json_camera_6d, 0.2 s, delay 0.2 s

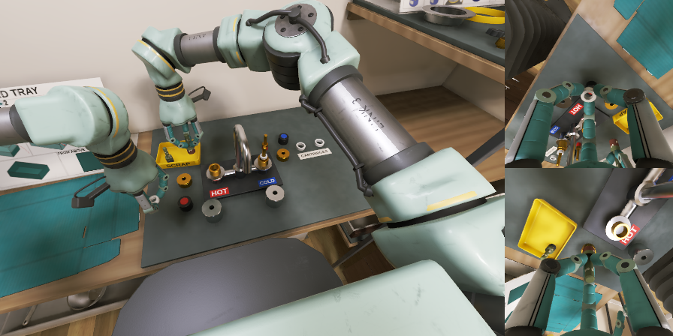R -187 -76 578, 0 64 77, 25 75 -62, 5, tips 0 -11 146, 9 6 146, -9 5 146. L -235 74 468, 0 63 78, -100 -7 6, 18, tips 0 16 145, 15 -8 145, -15 -8 146. Base. Head -14 51. Camera 1446, 0 -63 -78
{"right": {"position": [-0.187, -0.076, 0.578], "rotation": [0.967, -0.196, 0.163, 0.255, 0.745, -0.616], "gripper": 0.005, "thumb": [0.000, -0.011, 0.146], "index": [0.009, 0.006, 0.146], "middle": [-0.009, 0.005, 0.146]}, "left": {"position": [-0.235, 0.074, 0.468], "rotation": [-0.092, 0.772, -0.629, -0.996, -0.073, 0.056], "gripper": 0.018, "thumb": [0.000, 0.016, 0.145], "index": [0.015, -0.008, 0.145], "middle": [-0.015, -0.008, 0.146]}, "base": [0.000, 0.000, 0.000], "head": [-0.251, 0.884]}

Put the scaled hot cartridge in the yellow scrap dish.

{"right": {"position": [-0.188, -0.075, 0.576], "rotation": [0.967, -0.196, 0.163, 0.255, 0.746, -0.616], "gripper": 0.017, "thumb": [0.000, 0.011, 0.132], "index": [-0.017, -0.009, 0.125], "middle": [0.016, -0.010, 0.126]}, "left": {"position": [-0.235, 0.075, 0.466], "rotation": [-0.091, 0.773, -0.628, -0.996, -0.072, 0.056], "gripper": 0.003, "thumb": [0.000, 0.006, 0.140], "index": [0.003, -0.001, 0.139], "middle": [-0.003, 0.001, 0.139]}, "base": [0.008, 0.000, 0.000], "head": [-0.249, 0.883]}
